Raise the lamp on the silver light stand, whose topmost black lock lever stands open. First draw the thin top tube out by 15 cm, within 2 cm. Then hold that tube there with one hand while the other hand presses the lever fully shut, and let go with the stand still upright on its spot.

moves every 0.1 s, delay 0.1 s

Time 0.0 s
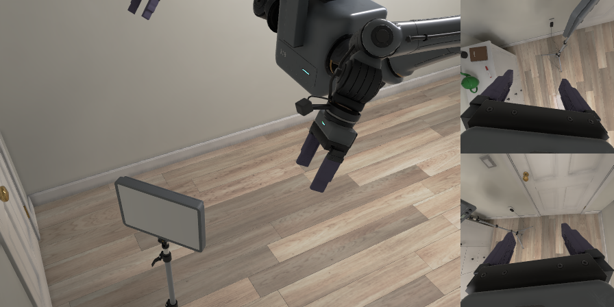C540 R420653620454575452439513578094e521594688 L542655418465591476487521597094e637590462

hold
B501504500
B505513500
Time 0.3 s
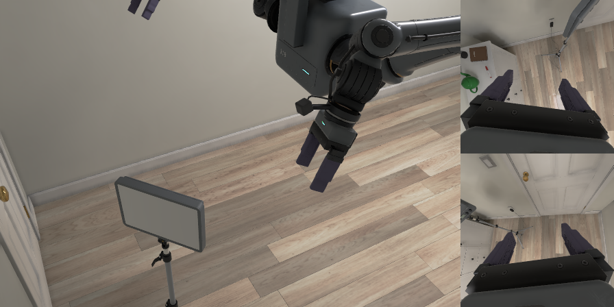C540 R420653620454575452439513578094e521594688 L542655418465591476487521597094e637590462

B509526500
B513538500
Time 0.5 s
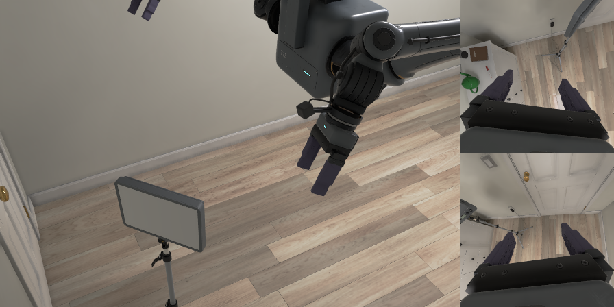C540 R420653616454575452439513578094e521594686 L542655415465591476487521597094e637590459

B516548500
B519554501
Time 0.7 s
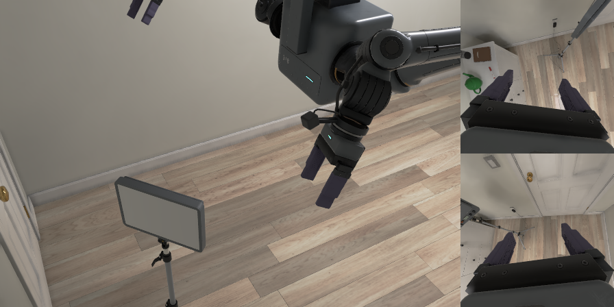C540 R421653609454575452439513578094e523594677 L543655408465591476487521597094e638590451

B520557501
B519557500
